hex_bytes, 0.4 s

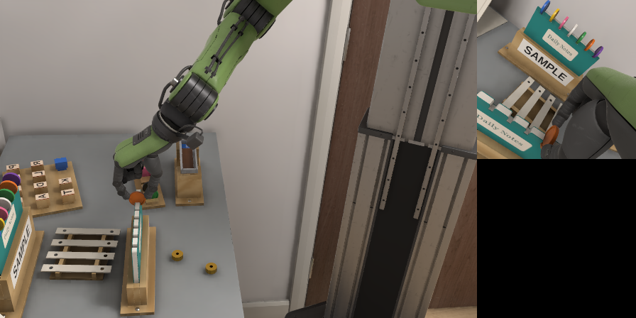R -161 640 858, -1 100 4, -99 -1 -13, 13, tips 15 28 124, 15 67 125, 7 45 63, -10 43 56. Base. Camera 787, 3 54 84, 100 -5 0

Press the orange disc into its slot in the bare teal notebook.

7FD80D8458088067FEFFF80C8687E181379A7D9800800800800800800800800800
